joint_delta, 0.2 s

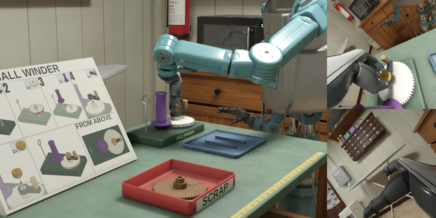R joints -23 18 -3 47 23 83 86, 220 -386 745, 89 46 5, 42 -86 29, 96, tips 15 -12 123, 21 106 124, 4 106 125. L joints 58 40 -38 70 92 -96 -80, 509 275 933, 0 -1 -100, 16 99 -1, 19, tips 14 -31 124, 21 -66 125, 4 -62 123. Torso joints 323. Base. Camera 612 1784 1270, -4 -97 -22, -100 5 0

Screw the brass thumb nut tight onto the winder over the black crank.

L495505502511497505513485t502488496i499510497m500502499 B500500500
